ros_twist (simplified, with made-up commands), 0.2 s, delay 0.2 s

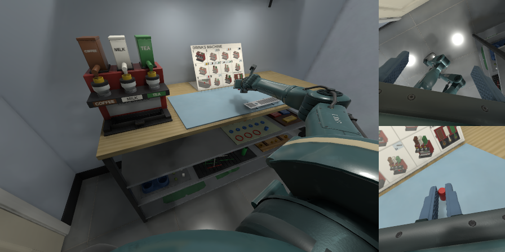R 576 -750 73, 68 -60 -43, -66 -75 0, 14. L 340 400 193, 0 -1 -100, 65 -76 1, 110. Base. Head -34 38. Camera 101 -48 372, 65 -44 -62, -56 -83 0

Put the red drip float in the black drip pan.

right_twist: {linear: {x: -0.008, y: 0.056, z: 0.001}, angular: {x: 0.00, y: 0.00, z: 0.04}}
right_gripper: {position: 0.000}
left_twist: {linear: {x: 0.000, y: 0.000, z: 0.000}, angular: {x: 0.00, y: 0.00, z: 0.00}}
left_gripper: {position: 0.110}
cmd_vel: {linear: {x: 0.000, y: 0.000}, angular: {z: 0.00}}
head: {pan: 0.00, tilt: 0.00}
